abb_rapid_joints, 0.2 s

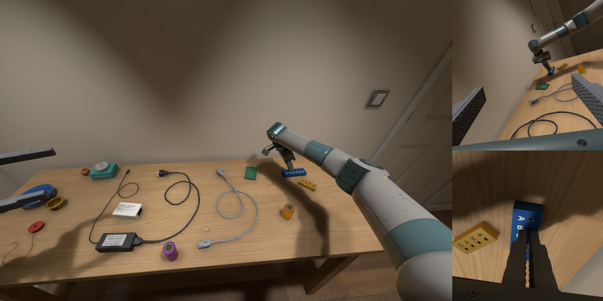R joints 68 31 -71 63 -135 101 -65, 745 -415 841, 1 -46 -89, 100 3 0, 5. L joints 4 54 29 101 -47 81 -70, 497 426 1144, 37 -93 -7, -91 -34 -25, 128. Torso joints 713. Base. Camera 141 -8 1452, 79 -8 -61, -10 -99 0
T_ROB_R: MoveAbsJ [68.0,30.7,-70.5,62.6,-135.0,100.6,-64.6], vmax, fine, tool0;
T_ROB_R: g_MoveTo 4.8;
T_ROB_L: MoveAbsJ [3.9,54.1,29.1,101.3,-46.6,81.3,-69.8], vmax, fine, tool0;
T_ROB_L: g_MoveTo 128.0;
Set_torso [713.4];
Set_base [0.0,0.0,0.0];

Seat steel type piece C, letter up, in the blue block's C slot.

T_ROB_R: MoveAbsJ [67.8,30.6,-70.6,62.3,-135.1,100.1,-64.6], vmax, fine, tool0;
T_ROB_R: g_MoveTo 0.0;
Set_base [-0.1,0.1,0.0];
